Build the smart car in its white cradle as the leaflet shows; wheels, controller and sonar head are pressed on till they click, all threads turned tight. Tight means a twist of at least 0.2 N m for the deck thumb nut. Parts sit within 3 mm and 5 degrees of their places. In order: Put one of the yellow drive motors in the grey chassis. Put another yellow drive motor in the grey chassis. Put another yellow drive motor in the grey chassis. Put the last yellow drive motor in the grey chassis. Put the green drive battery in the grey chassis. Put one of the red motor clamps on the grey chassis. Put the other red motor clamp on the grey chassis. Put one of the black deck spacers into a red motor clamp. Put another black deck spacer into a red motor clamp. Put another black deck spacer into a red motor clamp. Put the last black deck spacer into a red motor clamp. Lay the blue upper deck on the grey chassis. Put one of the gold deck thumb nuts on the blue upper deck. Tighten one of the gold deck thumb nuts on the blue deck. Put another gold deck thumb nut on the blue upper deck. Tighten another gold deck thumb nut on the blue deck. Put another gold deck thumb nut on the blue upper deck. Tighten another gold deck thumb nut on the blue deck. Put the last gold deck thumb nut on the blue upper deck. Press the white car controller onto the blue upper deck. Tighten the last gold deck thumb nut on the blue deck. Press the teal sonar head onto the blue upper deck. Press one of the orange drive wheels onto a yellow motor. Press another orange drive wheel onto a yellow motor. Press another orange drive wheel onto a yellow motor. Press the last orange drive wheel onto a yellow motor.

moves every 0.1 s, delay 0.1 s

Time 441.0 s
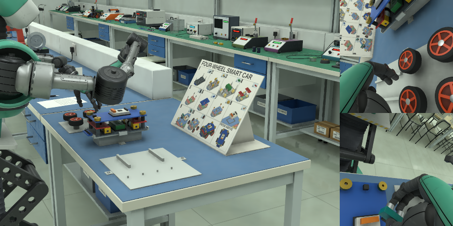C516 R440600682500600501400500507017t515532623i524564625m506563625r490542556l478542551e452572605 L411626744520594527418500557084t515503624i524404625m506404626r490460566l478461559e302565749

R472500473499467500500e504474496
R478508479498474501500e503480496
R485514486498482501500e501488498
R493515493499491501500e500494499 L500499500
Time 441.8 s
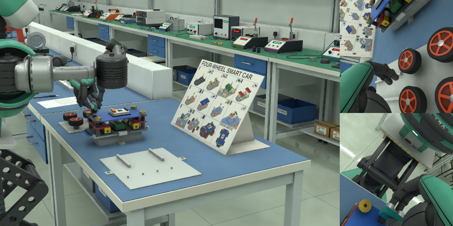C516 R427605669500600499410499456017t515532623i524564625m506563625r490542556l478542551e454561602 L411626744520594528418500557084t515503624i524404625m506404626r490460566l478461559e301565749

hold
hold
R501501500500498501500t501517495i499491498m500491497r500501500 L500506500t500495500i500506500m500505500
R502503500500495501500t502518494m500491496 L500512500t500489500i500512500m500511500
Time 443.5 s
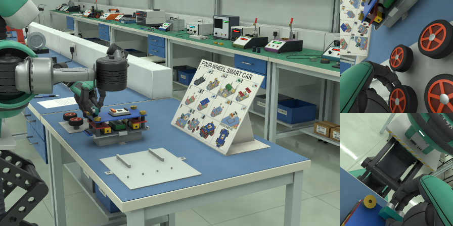C516 R428609669498600499413498450016t515532624i523563625m506562625r490543556l478542551e453564603 L411633744520594528418500557051t514488624i524421625m506422625r490460561l479460555e303564750

L499496500r500499497l500499498
L500491501
L501486500
L502483499499499501500r500499499l500499498
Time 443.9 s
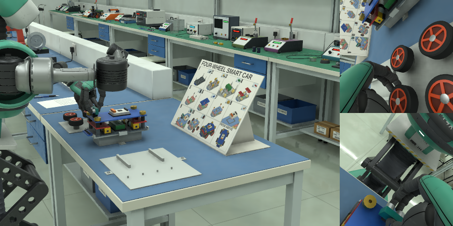C516 R428609669498600499413498450016t515532624i523563625m506562625r490543556l478542551e453564603 L411631744520594528418500557051t515488624i524421625m507422625r490459558l478459552e303565750

L504483497496497503500
L509484494489491506500
L514485491483486508500r499499499
L518486488478482511500
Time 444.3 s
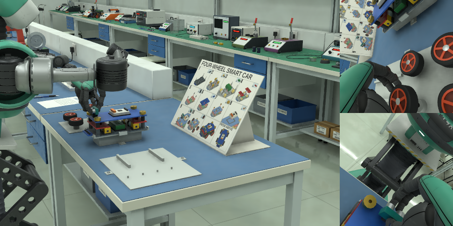C516 R428609669498600499413498450016t515532624i523563625m506562625r490543556l478542551e453564603 L412625742515596522415501553051t516488624i524421625m507422625r490458557l478458551e305563751

L520487487475480513500
L521488486474478513500
L521489486473478513500
L520489487473478511500
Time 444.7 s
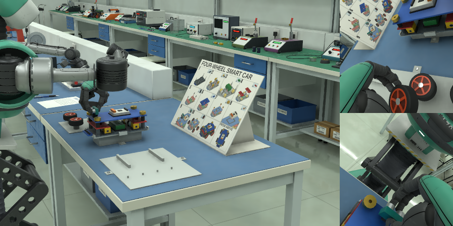C516 R428609669498600499413498450016t515532624i523563625m506562625r490543556l478542551e453564603 L419620736496600491404499528051t516488624i524421625m507422625r489458556l478458551e317558755

L520490488472479509500
L518490488472479504500
L517491487471478500500
L515492487470478498500
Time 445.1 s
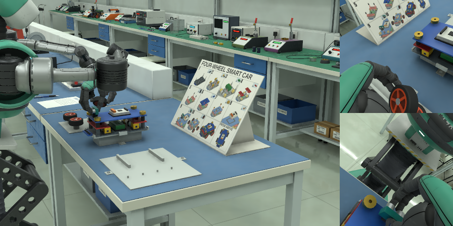C516 R428609669498600499413498450016t515532624i523563625m506562625r490543556l478542551e453564603 L427615729492588452400491500051t516488624i524421625m507422625r489458556l478458551e325556756

L515492487470478496500
L514493486470478495500
L514495485471479495500
L512499486475481496500
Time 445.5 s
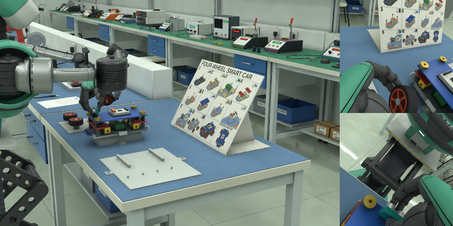C516 R428609669498600499413498450016t515532624i523563625m506562625r490543556l478542551e453564603 L434611723515561422404490473051t516488624i524421625m507422625r489458556l478458551e322560756

L510504488480485497500
L506507492487490498500
L503509496
L501506499498499500500t501477496m499510498r500499500
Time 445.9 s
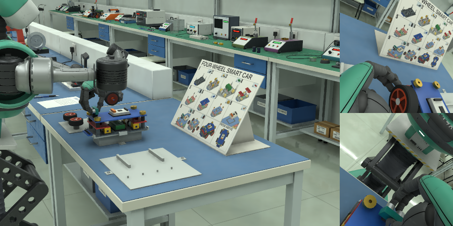C516 R428609669498600499413498450016t515532624i523563625m506562625r490543556l478542551e453564603 L439611718535536414411484457051t516488624i524421625m507422625r489458556l478458551e321564756

hold
hold
hold
Rt503530487i498485495m499485493l500500501
R501504500500501500500t505542477i497478491m499478489
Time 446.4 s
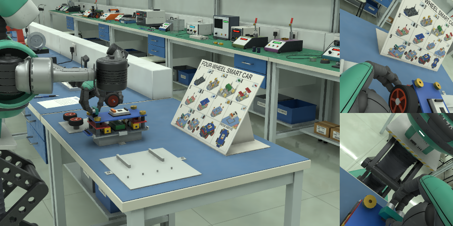C516 R428609669498600499413498450016t515532624i523563625m506562625r490543556l478542551e453564603 L439613718536535414412483456051t515488624i524421626m506422625r490457556l478458551e322564756

R500507500501501500500t506543476i497477491m499478488
R500511500501500500500i498476490m501477488l501500500
R500513500
R500515501t505542476m502478488
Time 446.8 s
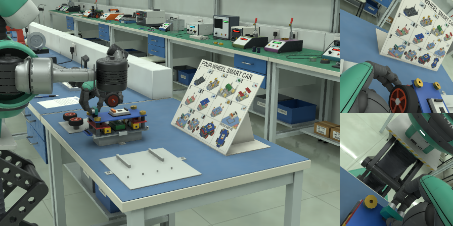C516 R428609669498600500413499450015t515533623i521564625m503561624r490543556l478542551e454564603 L439612717536535414412483456051t515488624i524421626m506422625r490457556l478458551e322564756

R500514500t506543475i497477490
R500516499
R501517499
R501518499 Lt500478497
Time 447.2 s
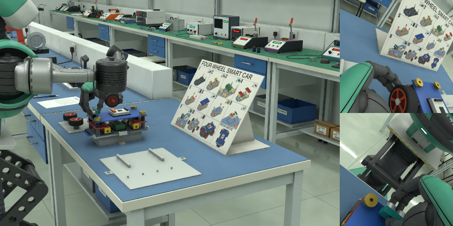C516 R428611670498600501413499450014t517532623i525562624m506561624r490543556l478542551e453565603 L439612717536535414412483456051t515488624i524421626m506422625r490457556l478458551e322564756

hold
R502518499
Rm499480490
hold
